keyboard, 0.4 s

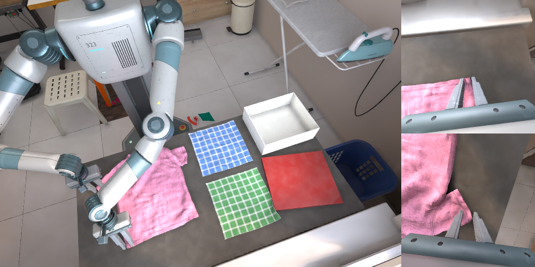R -542 1034 371, 0 100 0, -93 0 -38, 30. L -366 1031 132, 14 94 -32, -93 1 -37, 22. Base. Camera 1048, -6 85 53, 100 7 0

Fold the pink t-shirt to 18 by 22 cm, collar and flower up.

R> d5 r1 w2 x12 L> d4 w1 x8
